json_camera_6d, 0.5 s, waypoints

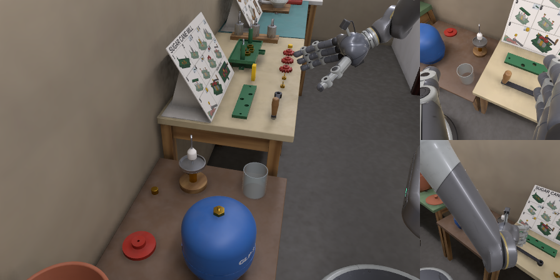R 325 -217 1100, -84 48 24, -12 -60 79, 152, tips 0 -92 176, 30 90 178, 0 90 178, -30 90 178. Base. Camera 865, -1 -81 -59
{"arm": {"position": [0.325, -0.217, 1.100], "rotation": [-0.526, -0.637, -0.564, -0.116, -0.603, 0.789], "gripper": 0.152, "thumb": [0.000, -0.092, 0.176], "index": [0.030, 0.090, 0.178], "middle": [0.000, 0.090, 0.178], "ring": [-0.030, 0.090, 0.178]}, "base": [0.000, 0.000, 0.000]}

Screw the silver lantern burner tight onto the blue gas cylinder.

{"arm": {"position": [0.324, -0.217, 1.100], "rotation": [-0.527, -0.636, -0.564, -0.115, -0.603, 0.789], "gripper": 0.152, "thumb": [0.000, -0.092, 0.176], "index": [0.030, 0.090, 0.178], "middle": [0.000, 0.090, 0.178], "ring": [-0.030, 0.090, 0.178]}, "base": [0.049, 0.007, 0.280]}
